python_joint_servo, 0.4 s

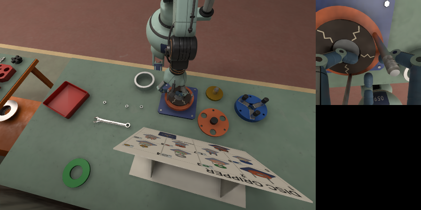R joints 1 23 107 -5 43 135, 433 -26 49, -6 -6 -100, -67 -74 9, 42, tips 0 -29 132, 25 14 132, -25 15 133. Torso joints 224. Base. Camera 817 -82 614, -48 -1 -88, 1 100 -2
arm.servo_j([0.023, 0.402, 1.874, -0.085, 0.759, 2.349])
arm.gripper.move(0.042)
arm.move_thumb(0.000, -0.029, 0.132)
arm.move_index(0.025, 0.014, 0.132)
arm.move_middle(-0.025, 0.015, 0.133)
torso.move(0.224)
base.move(0.000, 0.000, 0.000)

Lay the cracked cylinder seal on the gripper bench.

arm.servo_j([0.024, 0.416, 1.880, -0.087, 0.735, 2.351])
arm.gripper.move(0.040)
arm.move_thumb(0.000, -0.027, 0.133)
arm.move_index(0.023, 0.013, 0.133)
arm.move_middle(-0.023, 0.013, 0.133)
